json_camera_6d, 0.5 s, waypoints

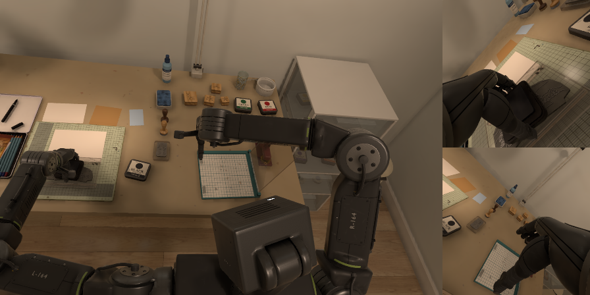R -58 -16 866, -16 61 77, -6 -79 61, 81, tips 13 -10 103, 18 89 104, 3 90 105, -11 90 102, -24 88 86. L -507 72 1055, -16 58 79, -9 79 -60, 75, tips 13 4 104, 18 -83 106, 3 -83 106, -11 -82 102, -22 -77 91. Camera 979, 16 -61 -77
{"right": {"position": [-0.058, -0.016, 0.866], "rotation": [-0.985, -0.055, -0.161, -0.057, -0.788, 0.614], "gripper": 0.081, "thumb": [0.013, -0.010, 0.103], "index": [0.018, 0.089, 0.104], "middle": [0.003, 0.090, 0.105], "ring": [-0.011, 0.090, 0.102], "little": [-0.024, 0.088, 0.086]}, "left": {"position": [-0.507, 0.072, 1.055], "rotation": [0.983, 0.167, 0.077, -0.088, 0.794, -0.602], "gripper": 0.075, "thumb": [0.013, 0.004, 0.104], "index": [0.018, -0.083, 0.106], "middle": [0.003, -0.083, 0.106], "ring": [-0.011, -0.082, 0.102], "little": [-0.022, -0.077, 0.091]}}

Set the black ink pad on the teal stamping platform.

{"right": {"position": [-0.055, -0.017, 0.864], "rotation": [-0.985, -0.055, -0.162, -0.057, -0.788, 0.613], "gripper": 0.081, "thumb": [0.013, -0.010, 0.103], "index": [0.018, 0.089, 0.104], "middle": [0.003, 0.090, 0.105], "ring": [-0.011, 0.090, 0.102], "little": [-0.024, 0.088, 0.086]}, "left": {"position": [-0.498, 0.057, 1.037], "rotation": [0.983, 0.167, 0.077, -0.088, 0.796, -0.600], "gripper": 0.060, "thumb": [0.013, -0.017, 0.105], "index": [0.017, -0.072, 0.107], "middle": [0.003, -0.080, 0.106], "ring": [-0.011, -0.079, 0.103], "little": [-0.023, -0.080, 0.089]}}
